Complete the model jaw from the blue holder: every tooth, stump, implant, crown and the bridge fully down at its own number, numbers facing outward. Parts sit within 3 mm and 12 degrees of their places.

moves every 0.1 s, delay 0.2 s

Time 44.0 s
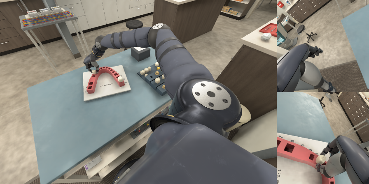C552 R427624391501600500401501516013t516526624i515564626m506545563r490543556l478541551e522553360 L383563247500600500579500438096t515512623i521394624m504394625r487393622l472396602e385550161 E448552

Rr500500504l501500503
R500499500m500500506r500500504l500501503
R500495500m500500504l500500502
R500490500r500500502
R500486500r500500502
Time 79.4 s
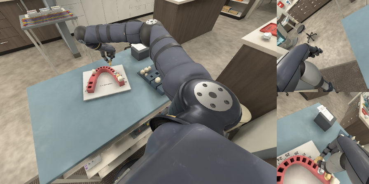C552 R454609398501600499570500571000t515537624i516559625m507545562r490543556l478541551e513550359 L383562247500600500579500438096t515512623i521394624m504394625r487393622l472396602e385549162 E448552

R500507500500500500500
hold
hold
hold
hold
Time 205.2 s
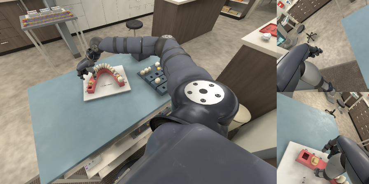C552 R428616369500600500400500496031t515515624i515579626m506544574r490540566l479539559e529563360 L383563247500600500579500438096t515512623i521394624m504394625r487393622l472396602e385550161 E448552

R540490521500509500500
R544496523500509500500
R545500524500509500500
R546500524499510500500
R546500524499510500500
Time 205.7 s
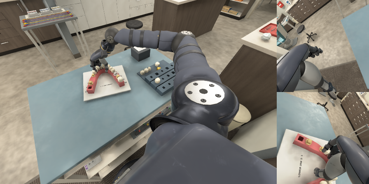C552 R447610379500600500401500511031t515515624i515579626m506544574r490540566l479539559e546559359 L383563247500600500579500438096t515512623i521394624m504394625r487393622l472396602e385550161 E448552

R546500524500509500500
R546500524500509499500
R546500524500509499500
R545500524500510500500
R545500524500510500500
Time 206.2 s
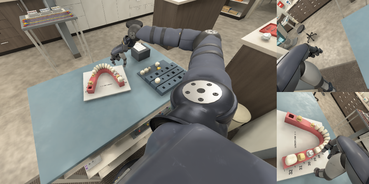C552 R473610393500600500404500529031t515515624i515579626m506544574r490540566l479539559e566555353 L383563247500600500579500438096t515512623i521394624m504394625r487393622l472396602e385550161 E448552

R546500524500509500500
R546500524500509500500
R546500524500509499500
R546500524500510499500
R546500524500510500500
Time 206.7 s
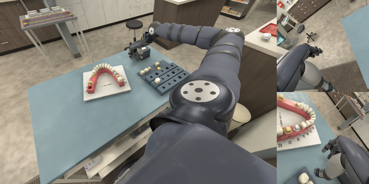C552 R499610407500600500411500546031t515515624i515579626m506544574r490540566l479539559e579551346 L383563247500600500579500438096t515512623i521394624m504394625r487393622l472396602e385550161 E448552

R546500524500509500500e510497493
R545502524500509500500e509499494
R544505524500510500500e506501497
R540511521501509499500
R531520516501508499500
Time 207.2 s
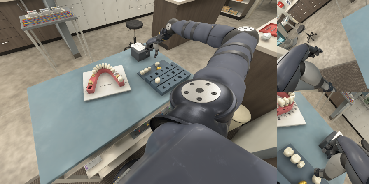C552 R524610420499600499421500562031t515515624i515579626m506544574r490540566l479539559e585548341 L383563247500600500579500438096t515512623i521394624m504394625r487393622l472396602e385550161 E448552

R520525510500506499500
R508525505500503500500
R502522501
R500516500500501500500
R501510500
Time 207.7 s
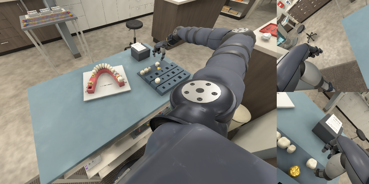C552 R536622426500600499428500570031t515515624i515579626m506544574r490540566l479539559e584549342 L383563247500600500579500438096t515512623i521394624m504394625r487393622l472396602e385550161 E448552

hold
hold
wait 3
R499499500
hold
hold
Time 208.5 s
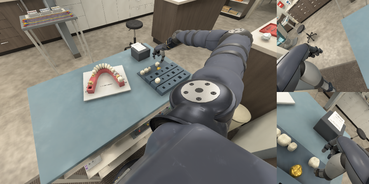C552 R536626427500600499429500571031t515515624i515579626m506544574r490540566l479539559e583550343 L383563247500600500579500438096t515512623i521394624m504394625r487393622l472396602e385550161 E448552

hold
R500505498500497500500t500505500i500495500
R500511497500494500500
R500514499500495500500t500505500i500495500
R500515500500497500500t500504500i500495500
R501514499t499504500i499495500
R501512499t499504500i499495500
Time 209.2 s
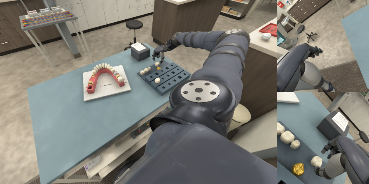C552 R536629426500600499425500566025t515519624i516575626m506544574r490540566l479539559e582551344 L383563247500600500579500438096t515512623i521394624m504394625r487393622l472396602e385550161 E448552

R500506500t500504500i500494500
Rt500505500i500494500
Rt500505500i500493500
Rt500503499i500496499
Rt501508498i501491497m500500498r500500498l500501499
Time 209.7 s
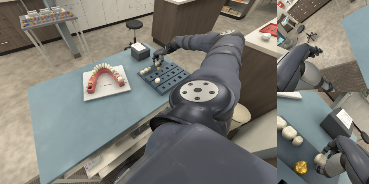C552 R536634426500600499424500565016t515524625i515568626m506543574r490540566l479539559e580552345 L383563247500600500579500438096t515512623i521394624m504394625r487393622l472396602e385550161 E448552

Rt501514496i502486495m500500497r500500497l501500497
Rt501515496i502486496
Rt501516496i502486496m500500497r500500497l501501497
Rm500500497r500500497l501501498
R500495500m500500497l500500498
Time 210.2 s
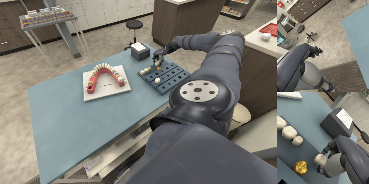C552 R536634426500600499424500565015t515525624i515566625m506544572r490540564l479539557e580552345 L383563247500600500579500438096t515512623i521394624m504394625r487393622l472396602e385550161 E448552

R500488500m500500497r500500497l500500498
R500482500
R500479499m500500497r500501497l500501498
R500478499
R500478500m500500497r500501498l500501498
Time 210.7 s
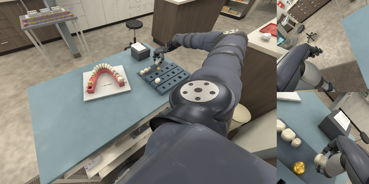C552 R536630426500600500424500565014t515525624i515566625m506544567r490540560l479540554e582551344 L383563247500600500579500438096t515512623i521394624m504394625r487393622l472396602e385550161 E448552

R499478500
R499478500500498500500
R494478497500494500500m500501499r499501499l500501499
R487478493500490500500
R478481489500486500500
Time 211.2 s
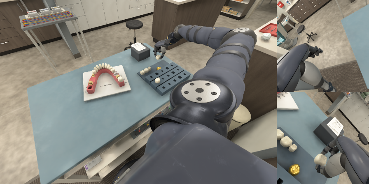C552 R536618426500600500423500564014t515525624i515566625m506544564r491541557l479541551e585549342 L383563247500600500579500438096t515512623i521394624m504394625r487393622l472396602e385550161 E448552

R471487485500483500500r500502499
R466493483500482500500
R464497483500482500500
R464499482499482500500
R464499481499482500500
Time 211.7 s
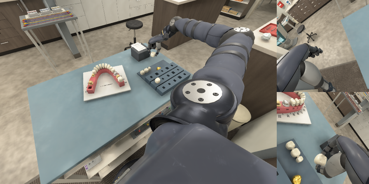C552 R523609419500600500409500541015t515525624i515566625m506545563r490543556l478542551e583549343 L383563247500600500579500438096t515512623i521394624m504394625r487393622l472396602e385550161 E448552

R464500481500482500500
R464500481500482501500
R464500482500482501500
R464500482500482500500
R464500482499482500500e477503513
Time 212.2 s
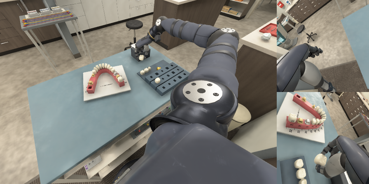C552 R503609409500600500400500507015t515525624i515566625m506545563r490543556l478542551e575552348 L383563247500600500579500438096t515512623i521394624m504394625r487393622l472396602e385550161 E448552

R465500482499482500500
R465499482500482500500
R464500481500482500500
R464501481500482500500
R465501482500483500500
